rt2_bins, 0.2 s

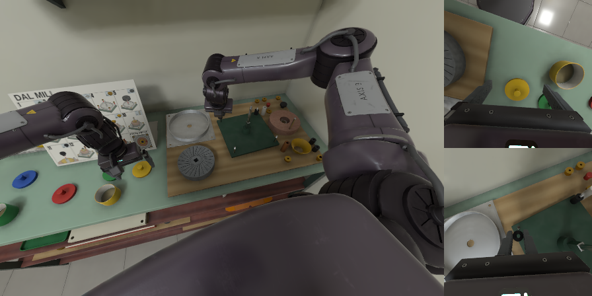R 611 -253 967, 43 -25 -87, -50 -86 0, 22. L 489 153 940, 0 0 -100, 0 100 0, 110. Base. Head -25 54. Camera 123 -31 1441, 52 -25 -82, -43 -90 0

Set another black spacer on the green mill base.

0 129 128 127 128 128 128 255 128 128 128 128 128 128 0 128 128 128 128 128
